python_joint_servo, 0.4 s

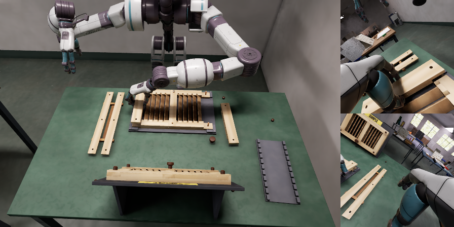R joints 32 70 37 134 77 -100 30, 501 -459 279, 0 0 -100, 100 0 0, 119, tips 21 -14 152, 30 130 154, 6 130 155. L joints 116 31 -93 113 90 -46 -11, 581 -136 65, 0 -8 -100, 1 100 -8, 44, tips 21 -26 153, 33 -91 155, 9 -91 154. Torso joints 375. Base. Camera 1493 81 1055, -64 -3 -76, -4 100 0
right.servo_j([0.559, 1.218, 0.650, 2.330, 1.348, -1.752, 0.523])
right.gripper.move(0.119)
right.move_thumb(0.021, -0.014, 0.152)
right.move_index(0.030, 0.130, 0.154)
right.move_middle(0.006, 0.130, 0.155)
left.servo_j([2.020, 0.544, -1.617, 1.977, 1.578, -0.799, -0.195])
left.gripper.move(0.044)
left.move_thumb(0.021, -0.026, 0.153)
left.move_index(0.033, -0.091, 0.155)
left.move_middle(0.009, -0.091, 0.154)
torso.move(0.375)
base.move(0.000, 0.000, 0.000)

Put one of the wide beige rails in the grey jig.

right.move_thumb(0.021, -0.013, 0.152)
left.servo_j([2.020, 0.540, -1.620, 1.978, 1.578, -0.808, -0.187])
left.gripper.move(0.030)
left.move_thumb(0.023, -0.050, 0.148)
left.move_index(0.032, -0.079, 0.153)
left.move_middle(0.008, -0.079, 0.151)
